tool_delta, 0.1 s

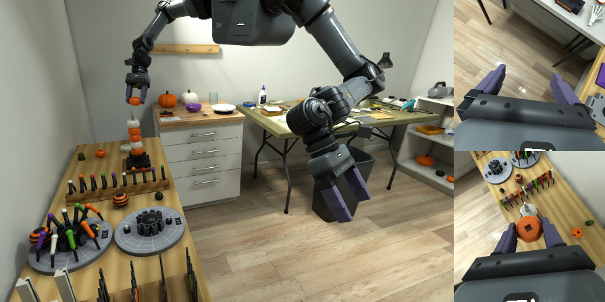R -394 266 1098, -3 76 -65, -100 0 4, 51. L 272 318 436, 45 77 -46, -71 0 -70, 94. Base. Camera 1297, 1 42 91, 100 -2 0

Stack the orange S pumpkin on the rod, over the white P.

R514499499503500497495 L500500500 B500500500
